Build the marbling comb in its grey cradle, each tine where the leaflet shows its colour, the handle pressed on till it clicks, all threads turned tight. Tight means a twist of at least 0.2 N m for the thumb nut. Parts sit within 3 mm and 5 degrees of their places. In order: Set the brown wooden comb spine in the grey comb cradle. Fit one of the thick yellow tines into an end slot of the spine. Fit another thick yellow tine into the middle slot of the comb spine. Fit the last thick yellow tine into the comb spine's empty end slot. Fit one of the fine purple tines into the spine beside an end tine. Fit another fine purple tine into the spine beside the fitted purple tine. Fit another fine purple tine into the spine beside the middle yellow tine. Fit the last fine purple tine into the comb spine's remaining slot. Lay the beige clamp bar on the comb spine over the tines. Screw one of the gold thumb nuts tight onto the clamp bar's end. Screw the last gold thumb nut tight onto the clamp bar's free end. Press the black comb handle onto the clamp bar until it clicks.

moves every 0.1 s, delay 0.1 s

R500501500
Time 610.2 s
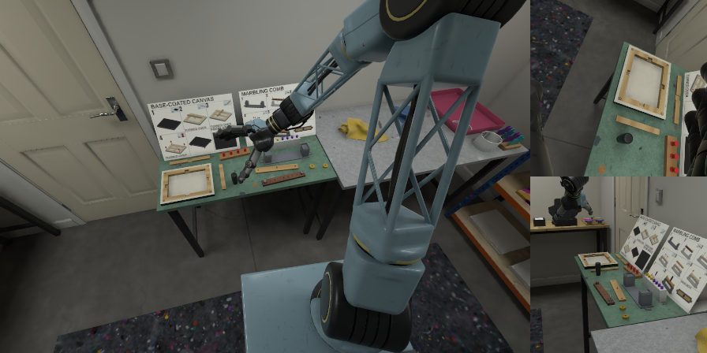C553 R471653391423561485460470587152t500408676i530590678m500590678r470590678e554521336

R503504502500500499500t500503500i500497500m500497500r500497500
R507510505500501496500t500507500i500493500m500493500r500493500
R511515508501502494500t500510500i500490500m500490500r500490500
R513517510501502493500t500510499i500490499m500490499r500490499
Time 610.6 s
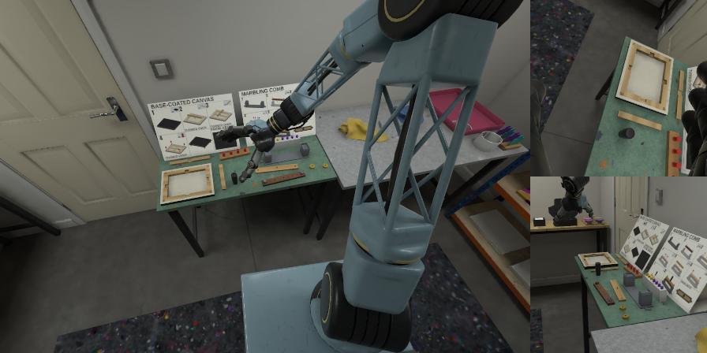C553 R474658394426566487459472587142t500416677i530581679m500581679r470581679e553522337

R515519511501502492500t500509499i500490499m500490499r500490499
R517522513501503491500t500508500i500490500m500490500r500490500
R519524514501503490500t500507500i500489500m500489500r500489500
R520525513501503490500t500507500i500489500m500489500r500489500
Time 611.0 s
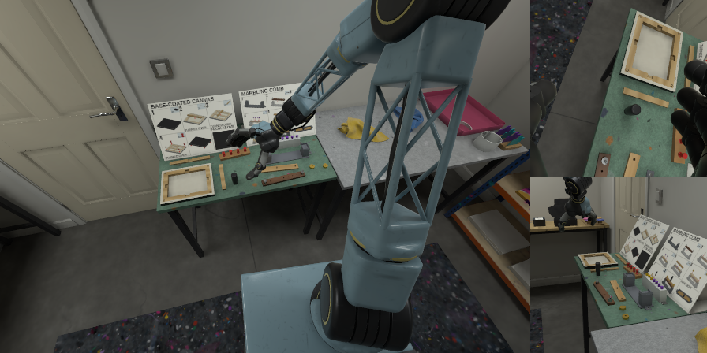C553 R481666398433574489459476588122t500424676i530570678m500570678r470570678e552524340

R520525514501503489500t500507500i500488500m500488500r500488500
R519525514502503489500t500507499i500489500m500489500r500489500
R518525514502503489500t500508499i500489500m500489500r500489500
R520526514501504489500t500509499i500489500m500489500r500489500
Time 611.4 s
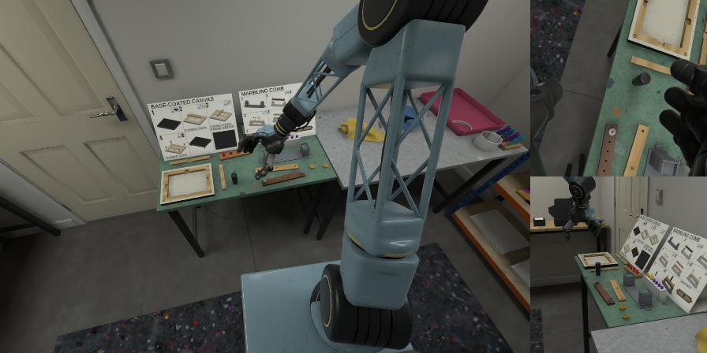C553 R491678405446584493460481590098t500434676i530555678m500555678r470555678e549526344

R519525515501503489500t500510500i500488500m500488500r500488500
R519525515501503489500t500510500i500488500m500488500r500488500
R519525514501503489500t500511500i500488500m500488500r500488500
R519525514501503489500t500510500i500488500m500488500r500488500
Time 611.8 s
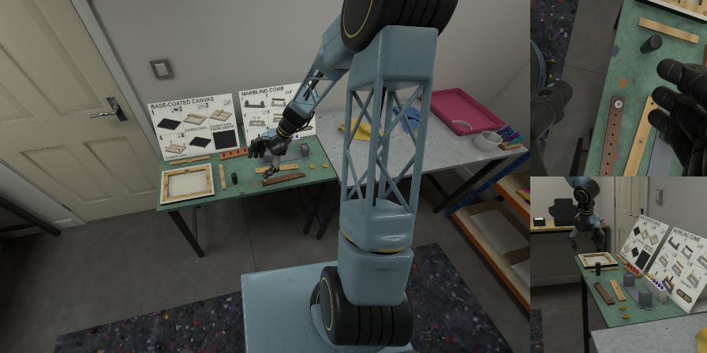C553 R498687411457590496462486591076t500443676i530543678m500543678r470543678e543530349

R519526514501503489500t500510500i500488500m500488500r500488500
R519526514501503489500t500511500i500488500m500488500r500488500
R519526514501503489500t500512500i500488500m500488500r500488500
R519525514501503489500t500512500i500488500m500488500r500488500e474513510
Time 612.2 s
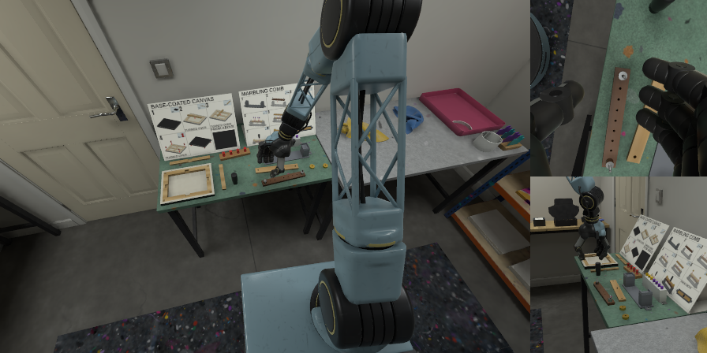C553 R507697417471596498464491593050t500455676i530529678m500529678r470529678e536536355

R519526514501503489500t500512500i500494500m500494500r500494500e472514510
R519526514501503489500t500512500i500495500m500495500r500495500e472516511
R519525514501503490500t500512500i500496500m500496500r500496500e473517511
R518524514501503490500t500512500e473518510
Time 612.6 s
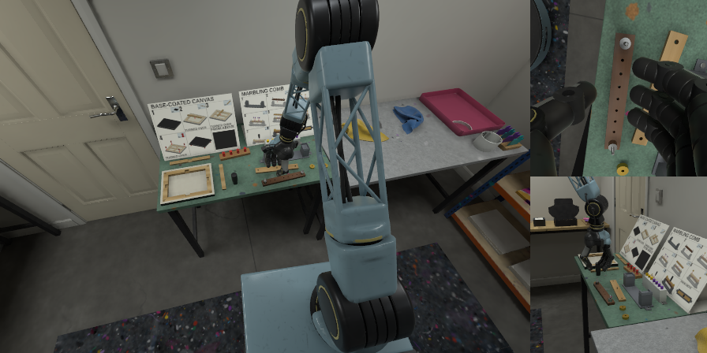C553 R517709424487599499468496595027t500470676i530520678m500520678r470520678e525543361

R516522512501503490500t500502500i500499500m500499500r500499500
R513520510500502492500t500507498i500495499m500495499r500495499
R511516508500502493500t500501500i500499500m500499500r500499500
R510513507501501494500t500504500
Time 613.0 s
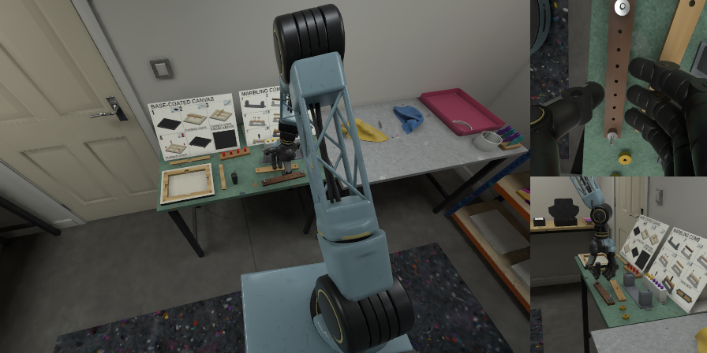C553 R522717428498600499471500596018t500475675i530517678m500517678r470517678e517551365

R506509504501501496500t500503501i500502500m500502500r500502500
R502504502t500501500i500501500m500501500r500501500
R501502500t500508497i500496498m500496498r500496498
Rt500501500i500501500m500501500r500501500
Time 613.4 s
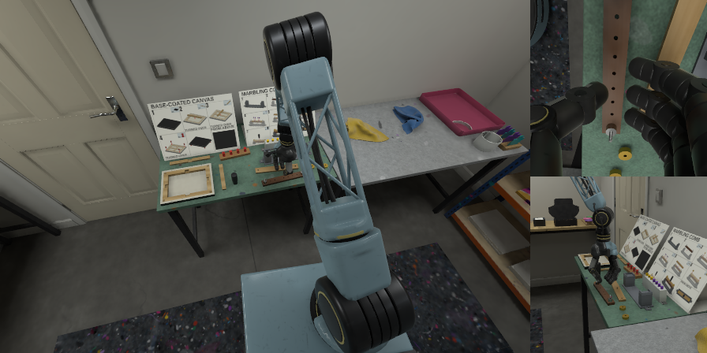C553 R524718429500600500471500596016t500478675i530518678m500518678r470518678e514553366

Rt500503499i500499500m500499500r500499500
Rt500507498i500497499m500497499r500497499
Rt500511496i500494498m500494498r500494498
R500502500t500498502i500502501m500502501r500502501
